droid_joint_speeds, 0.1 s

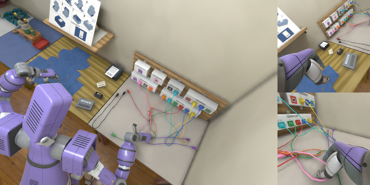R joints 1 41 26 124 9 -79 104, 385 -506 20, 50 1 -87, 1 -100 -1, 24, tips 15 19 125, 15 74 126, 6 43 74, -10 40 66. L joints 84 59 -22 122 82 -94 15, 459 220 264, 0 -1 -100, -82 57 0, 15, tips 15 -25 124, 15 -68 125, 6 -43 75, -10 -40 67. Torso joints 387. Base. Camera -11 -427 1251, 51 5 -86, 27 -96 10

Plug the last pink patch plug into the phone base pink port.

[0.15, 0.17, 0.05, 0.07, 0.18, -0.26, -0.02, 0.74, 0.000, 0.000, 0.000, 0.000, 0.000, 0.000, 0.000, 0.000, 0.000, 0.000, 0.000, 0.000, -0.01, 0.00, 0.00, 0.00, -0.01, 0.01, 0.00, 0.84, 0.000, 0.000, 0.000, 0.000, 0.000, 0.000, 0.000, 0.000, 0.000, 0.000, 0.000, 0.000, 0.003, 0.000, 0.000, 0.00]
